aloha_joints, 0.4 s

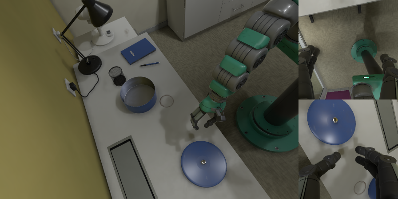R joints -14 16 -3 15 10 15 27, 804 54 178, 40 19 -90, 90 -25 35, 29, tips 0 -24 146, 12 22 147, -12 22 147. L joints 2 3 5 21 -10 28 79, 514 284 347, 0 0 -100, -14 -99 0, 126, tips 0 75 145, 12 -74 147, -12 -74 147. Camera 996 252 854, -5 -51 -86, -93 35 -15
[0.040, 0.060, 0.086, 0.368, -0.172, 0.495, 1.374, 1.00, 0.000, 0.075, 0.145, 0.012, -0.074, 0.147, -0.012, -0.074, 0.147, -0.248, 0.279, -0.056, 0.265, 0.169, 0.262, 0.476, 0.23, 0.000, -0.024, 0.146, 0.012, 0.022, 0.147, -0.012, 0.022, 0.147]

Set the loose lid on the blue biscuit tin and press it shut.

[0.040, 0.060, 0.087, 0.368, -0.172, 0.495, 1.374, 1.00, 0.000, 0.075, 0.145, 0.012, -0.074, 0.147, -0.012, -0.074, 0.147, -0.258, 0.326, -0.120, 0.240, 0.196, 0.207, 0.917, 0.24, 0.000, -0.024, 0.146, 0.012, 0.023, 0.147, -0.012, 0.023, 0.147]
